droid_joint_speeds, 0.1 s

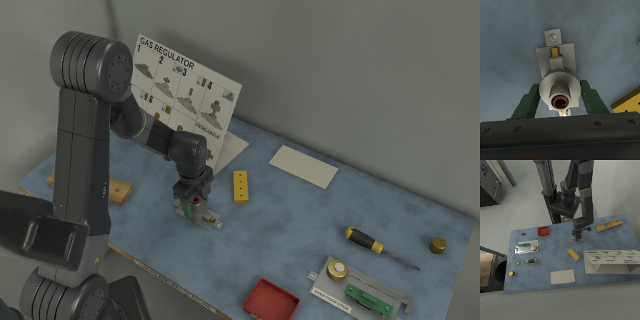R joints 46 41 104 0 35 105, 297 -339 40, 0 0 -100, 49 -87 0, 59. Torso joints 492. Base. Camera -413 -143 1010, 62 -29 -73, -42 -91 0

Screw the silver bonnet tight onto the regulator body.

[0.01, 0.00, -0.01, 0.05, 0.02, 1.92, 0.54, 0.000, 0.000, 0.000, 0.00]
